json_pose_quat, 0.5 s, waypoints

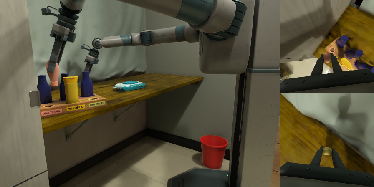R 880 -344 820, 41 5 -91, 11 -99 0, 36. L 703 271 949, 35 11 -93, 29 -96 0, 28. Base. Camera 204 998 1025, 20 -96 -22, -98 -20 -1
{"right": {"position": [0.880, -0.344, 0.820], "rotation": [0.012, -0.976, -0.055, -0.211], "gripper": 0.036}, "left": {"position": [0.703, 0.271, 0.949], "rotation": [0.028, -0.972, -0.143, -0.183], "gripper": 0.028}, "base": [0.000, 0.000, 0.000]}

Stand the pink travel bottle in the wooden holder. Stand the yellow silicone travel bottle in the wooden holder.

{"right": {"position": [0.880, -0.345, 0.819], "gripper": 0.035}, "left": {"position": [0.755, 0.250, 0.877], "rotation": [0.035, -0.966, -0.174, -0.186], "gripper": 0.027}, "base": [0.000, 0.000, 0.001]}
